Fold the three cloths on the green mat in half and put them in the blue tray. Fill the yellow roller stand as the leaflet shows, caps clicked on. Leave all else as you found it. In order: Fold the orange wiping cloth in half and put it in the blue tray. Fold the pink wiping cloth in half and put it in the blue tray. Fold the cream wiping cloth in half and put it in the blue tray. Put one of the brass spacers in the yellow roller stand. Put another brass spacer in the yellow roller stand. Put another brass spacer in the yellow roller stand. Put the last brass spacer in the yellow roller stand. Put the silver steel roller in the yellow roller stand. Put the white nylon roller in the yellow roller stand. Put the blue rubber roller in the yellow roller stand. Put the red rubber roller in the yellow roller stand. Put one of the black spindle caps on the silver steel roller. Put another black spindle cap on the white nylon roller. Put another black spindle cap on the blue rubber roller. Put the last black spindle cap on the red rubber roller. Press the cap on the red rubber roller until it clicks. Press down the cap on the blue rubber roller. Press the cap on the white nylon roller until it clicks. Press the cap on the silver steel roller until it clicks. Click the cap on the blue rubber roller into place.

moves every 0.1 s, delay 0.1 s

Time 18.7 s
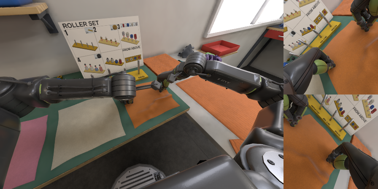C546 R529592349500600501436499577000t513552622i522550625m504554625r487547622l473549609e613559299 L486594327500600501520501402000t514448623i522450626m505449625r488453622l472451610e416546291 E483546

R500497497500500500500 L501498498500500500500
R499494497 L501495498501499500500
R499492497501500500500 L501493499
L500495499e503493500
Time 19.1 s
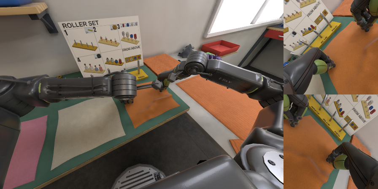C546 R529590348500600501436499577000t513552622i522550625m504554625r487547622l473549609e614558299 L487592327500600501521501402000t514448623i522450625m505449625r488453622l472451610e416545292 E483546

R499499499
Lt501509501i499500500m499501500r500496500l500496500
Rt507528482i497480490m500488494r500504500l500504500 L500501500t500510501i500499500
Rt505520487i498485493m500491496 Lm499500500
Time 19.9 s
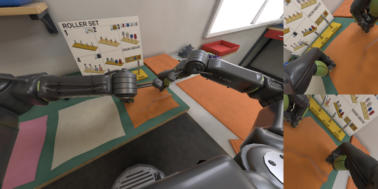C546 R529590348500600501436499577000t512548621i522549625m503554626r487551622l473553609e613558299 L487591327500600501521501402000t513453622i523450626m502450625r488449622l472447610e417544291 E483546

Lt500502500
Li500499500
Li500499500
R499500499
Rt500494502i501505502m499505502r499505501l498504501 Lt500505501i501493502m499495501r499495501l499496501
Rt500472505i503523504m498524504r499522504l496521502 Lt499527504i504474505m497476505r498478504l495480502
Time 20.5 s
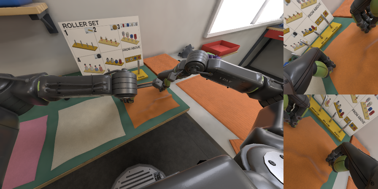C546 R529590348500600501436499577000t512547621i523550625m503554626r487551622l473553609e613558299 L487591327500600501521501402000t512456622i522452625m503449626r488449622l472447610e417544291 E483546

Rt499453503i502545501m499544502r498545502l498542497 Lt499548502i503452502m498454503r499457503l497459498
Rt501450499i499546497m501543499r500545499l501538494 Lt501550498i500450497m500454498r500457499l501458492
Rt502466496m503525497r502529496l502523493 Lt502533496i498468495m503471495r502472497l504472491
Ri497517496m502512497r502514496l503512494 Li497484496m503487496r501485496l503487494
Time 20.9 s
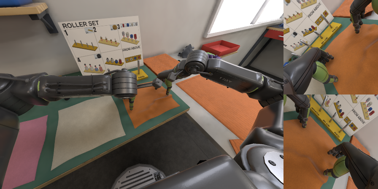C546 R529590348500600501436499577086t512496625i525596627m502599628r486598624l470595607e613558299 L487591327500600501521501402089t512505624i525403627m501401629r486404625l470404606e417544291 E483546

Rm501505498l502506497 Lt501504499r501492498
Lt501501500
Rt501500500i499502499 Lt501500500i499498499
Rt501501501l500501499
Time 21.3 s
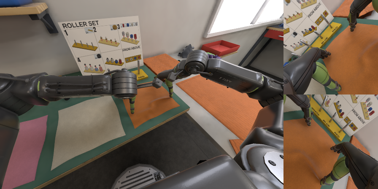C546 R529590348500600501436499577096t514487622i522604625m503607626r488607621l472603603e613558299 L487591327500600501521501402096t514513622i522395625m503393626r488393622l472396602e417544291 E483546

Lt501499501i499499500
Rl500501500 Lm501500499
Rl500499501 Li500498499
Rl500499501
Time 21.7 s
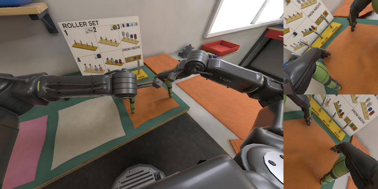C546 R529590348500600501436499577096t515488623i521602625m503607626r488607621l472604602e613558299 L487591327500600501521501402096t515512623i521395624m504393625r488393622l472396602e417544291 E483546

Rl500501500
hold
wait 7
R499504499 L499504499
R499508499 L499507499
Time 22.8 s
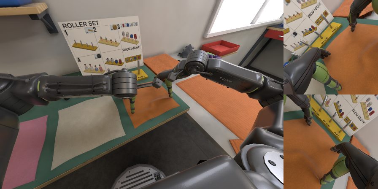C546 R529590348500600501436499577096t515488623i521602625m503607626r488607621l473603603e613558299 L487592327500600501521501402096t515512623i521394624m504393625r488393622l472396602e416544291 E483546

R500509499 L499509499
R500508499 L500509499
hold
R499504499500500500500m501500500
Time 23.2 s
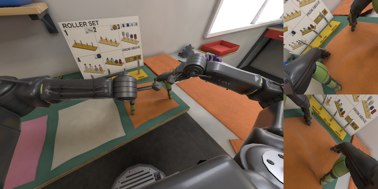C546 R529593348499600502437498577096t515488623i521602625m503607626r488607621l473603603e614559299 L487594327500600501521501402096t514512623i521394624m504393625r488393622l472396602e416546292 E483546

Lt501500500m500501500
Rm501500500
hold
Lm500501501
hold
Lt502500500
hold
Rm501500500
hold
Rt501503501i500502500m501498500r500498500l499500500 Lt502497501i500502501m500504500r500502500l500501501
R500503499t500506502i500499500r500493500l500497502
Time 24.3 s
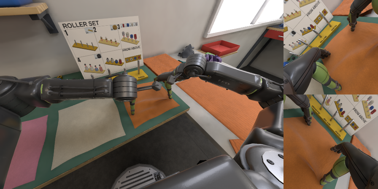C546 R529593348499600502437498577096t515487623i521603625m504606625r488606621l472603603e614559299 L487594327500600502521502402096t515512623i521394624m504393625r488394622l472396603e416546292 E483546

Rt500513504i499495502m500496501 Lt502496501m500505500
Rt500517504i499492502m500494501r500495500l500498501 Lt502495501
Rt500513503i500494501r500497500l500498501 Lt503494501
Rt501507502i500499500m500497500 L499503500
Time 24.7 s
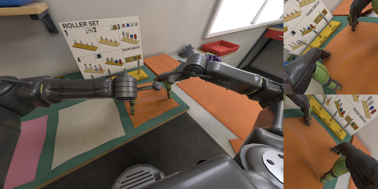C546 R529592348499600502437498577089t514495625i521595627m504602626r488599621l472599605e614559299 L487594327500600501521501402096t515511623i521396625m504396625r488395622l472397603e416546292 E483546

Rt501502501r500498500l500498501 Lm500503501
Rt500501500i500504499
Rt501500500m500501500
Rt500499500i500505499 Lm500503501
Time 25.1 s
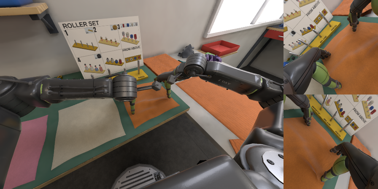C546 R529592348499600502436498577088t515495625i521595627m504602626r488597621l472597606e614559299 L487594327500600501521501402096t516509623i521396625m504396625r488395622l472397603e416546292 E483546

Rt501498500 Lt500497501
hold
L500504500500500501500
Rt500498500 Lt500497500
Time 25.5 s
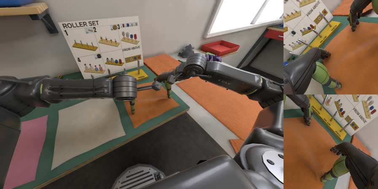C546 R529592348499600502436498577091t515494625i521599626m504602626r488597621l472597606e614559299 L487594327499600502521502402096t516509623i521396625m504396626r488395622l472397603e417546292 E483546

hold
hold
hold
Lm500502500
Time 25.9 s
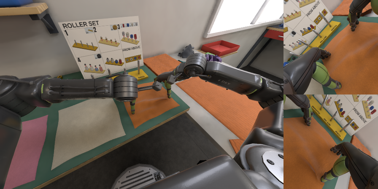C546 R529592348499600502436498577092t515494625i521599626m504602626r488597621l472597606e614559299 L487594327499600502521502402096t516509623i521396625m504396626r488395622l472397603e417546292 E483546

Lt500497501
Rr500499500
L499503499t499497501
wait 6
Lm501501500
hold
hold
Lt498498500
hold
hold
hold
hold
hold
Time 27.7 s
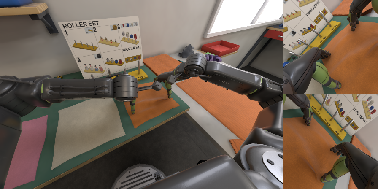C546 R529592348499600502436498577092t515493624i521599626m504602626r488596621l472597606e614559299 L487594327499600501521502402096t516508623i521396625m504396626r488395622l472397603e417546292 E483546

Lm500502501
hold
hold
Lt497498500
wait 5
Lt498497501m500501500
hold
hold
hold
hold
Lt498496501i500502501m500504500r500502500l500502501
Rr500501500
Rt500501500i500502499m500498500r500504500l500503499 Lt498495502i500502500m500505500r500502500l501500500
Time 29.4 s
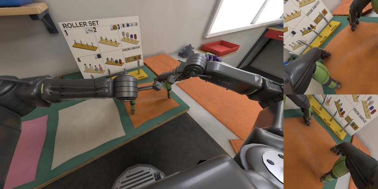C546 R529592348499600502436498577092t515493624i521599626m504602626r488596621l472597606e614559299 L487594327499600501521501402095t515508624i521398625m504397625r488396622l472398604e417546292 E483546

Rt500506502i500501500m500499500r500502500l500501500 Lt499492502i500499500m500501500r500505500l501503502
Rt501516502i500496501m500496500 Lt500488502i500501500m500501500
Rt501525502i500492502m500494500r500499500 Lt500483502i500502501m500501501
Rt501528501i500490502m500493500 Lt500478501i500505501m500503500
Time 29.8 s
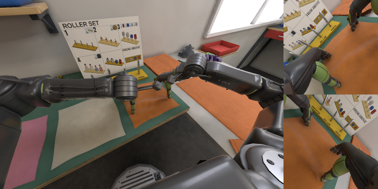C546 R529592348500600501437499577087t515497625i521598627m504600625r488598621l472598606e614559299 L487594327499600501521501402090t515505625i521402626m504399625r488401622l473401605e417546292 E483546

Rt501533499i500487502m500492500r500498500l500499500 L498504501501500500500t501473500i500508501m500505500
Rt501525498r500497500l500498501 Lt502466498i499513502m500508500r500501500
Rt501525496i500491500m500495500r500496500l500498501 Lt502465495i499514501m500508500r500503500l500502501
Rt501516497i500494499m500496500r500496500l500497502 Lt502472496i500510500m500507500r500505500l500504502
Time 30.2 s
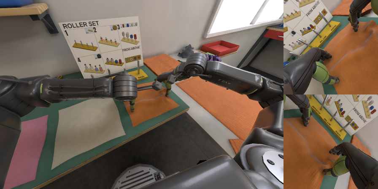C546 R529592348500600501437499577055t515519626i521587629m504591626r488596621l472597606e614559299 L487593326500600501520501402064t515488626i520412628m504406625r488402622l473402606e416546292 E483546

Rt502518494i500485496m500486499r500489500l500490503 Lt502481495i500511497m500511499r500513500l500511504
Rt500503498i500490497m500489499r500484500l500485502 Lt500500499i500507497m500510499r500515500l500514503
Rt500496500m500492500r500485500l500487501 Lt499507501m500508499r500513500l500513501
Rt499494502i500493499m500493500r500486500l500487499 Lt499507502i500506499m500506500r500511500l500510500
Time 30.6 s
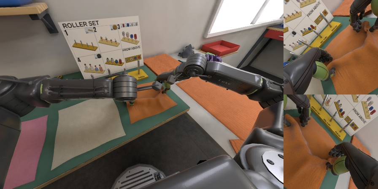C546 R529592348499600502436497577029t516535622i521579626m504578625r488581621l473582610e614559298 L487594327500600502521502402032t516466621i521418626m504418625r488417622l473416610e416546292 E483546

Rt499496501m500495500l499494500 Lt499505502
Rt499493501i500499500m500498500r500498501l500499500 Lt499507502i500503500m500500501r499501500l500500501
Rt499482502i500509500m500507500r500511501l500508501 Lt499517502i500496500m500493501r499491500l500495501
Rt499474502i500515500m500513500r500518500l500516499 Lt499526502i500490500m500488501r500485500l500489499
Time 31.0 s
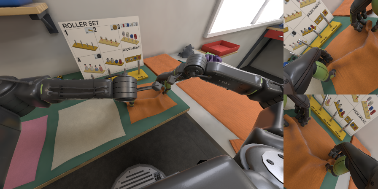C546 R529593348499600502436497577031t516529623i521574625m504576625r488573622l472575610e614559298 L487594327500600502521502402033t516470623i521421625m504422625r487424622l472421610e416546292 E483546

Rt500474501i500515500m500514500l501512499 Lt499527501i500489500m500488500r500487499l500488498
Rt500474500r500509499 Lt500527501m500490500
Rt500477499i500503500m500503500l500504499 Lt500526499m500497500l500496499
Rt500479498 Lt500525498
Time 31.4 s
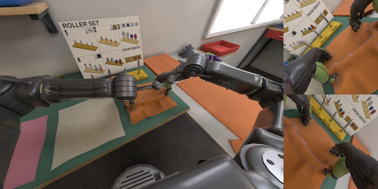C546 R529592349499600502437498577066t515509625i521591625m504590625r488590622l473590609e614559299 L487593327500600502521502402062t515486625i521410626m504408625r487409621l472408608e417546291 E483546

Rt500485498 Lt500523497m500501500
R500504498 Lm500501500
Rt500504501i500498500m500498500r500494500l500496501 Lt501501500i500501500r500505500l500504501
Rt501518502i500494500m500496500 Lt501481502i500506500m500504500
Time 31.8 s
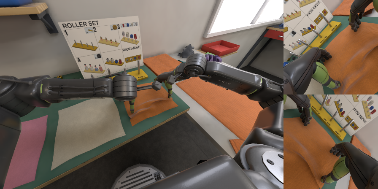C546 R529593349499600502436498577083t515493623i521591625m504591625r488591621l472592608e614559299 L487594327499600502521502402086t515509622i521409626m504407625r487409621l472408608e416546292 E483546

Rt501529501i500489500m500493500 Lt501467501i500512500m500508500
Rt501530500i500489500m500492500 Lt502460498i500515499m500510499
Rt501524499i500492500m500493500r500497500l499500499 Lt502468498m500508500r500503500l500503500
Rt501498500i500508500m500503501r500503500l499500499 Lt501503500i500492500m500499500r500499500l500504500
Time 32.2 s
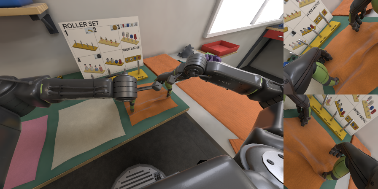C546 R529592348500600501437499577056t514510625i521579625m504584625r488585621l473584611e614559299 L487594327500600501521501402049t515483624i521424625m504416625r487414621l472412609e416546292 E483546

Rt501493499m500505500r500504500l499507498 Lt500519501i500487501m500495501r500497500l501499500
Rt501491499m500505500l500507498 Lt500522500
Rt501493500m500504500l500507498 Lt500521499i500496500
Rt501494500m500504500l499505499 Lt500521499
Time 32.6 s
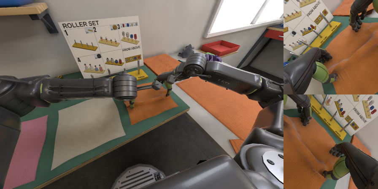C546 R529592348500600501436499577065t515507624i521588626m504586625r488588621l473586610e614559299 L487593327500600502521502402059t515487625i521412626m504412626r487412621l473411609e416546292 E483546

R500500499t501494500 L500500499500500500500t500518499l499499500
Lt500515499
Rm500500501 Lt500505499l499498500
Rt500502500m500499500 L499501499t500492501l500499500
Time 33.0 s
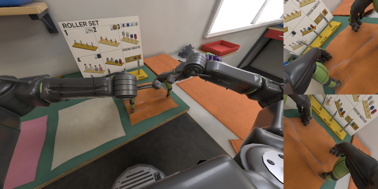C546 R529592348500600501436499577072t516502624i521588625m504590625r488588621l472591609e614559299 L487593327500600501521501402079t515506624i521412626m504412626r487411621l472410609e416545292 E483546

Rt499503500 Lt500489501
Rt499503500
hold
Rt500502500r500497500l500497501 Lt500497500i500501500m500501500r500501500l500501500
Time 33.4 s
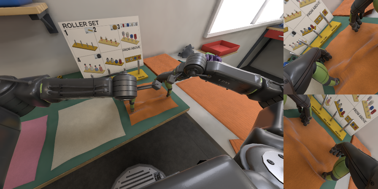C546 R529592348499600502436498577069t515504624i521588625m504589625r488588621l472591609e614559299 L487593327500600501521502402069t515496624i521412626m504412626r487411621l472410609e416546292 E483546

Rt500507500i500497500m500498500r500495500l500495500 Lt500495500i500502500m500502499r500506500l500506500
R499501499t501513500i500494500m500497500r500495500l500495500 Lt500496500i500503500m500503500r500503500l500502500
Rt500505500i500498500m500498500 Lt500491500i500505500m500503500r500505500l500504500
Rt500498500m500498500r500502500l500502500 Lt500499500i500499500m500501500r500500501l500499500
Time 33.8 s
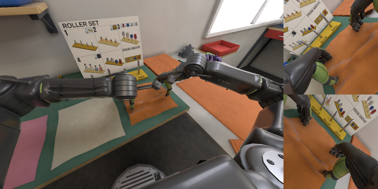C546 R529592348499600502437498577059t515511624i521584625m504586625r488583621l472585609e614559299 L487593327500600502521502402061t515491625i521415626m504415625r487416621l472414609e416546292 E483546

R499502500l501501500 L500502500i500499500r500498500l500498500
Rt500502500i500498500r500497500l500496500 Lt500501500i500501500m500501500r500499500l500499500
Rt500508500i500496500m500499500r500495500 Lm500502500l500501500
Rt500503500i500499500 Lr500501500
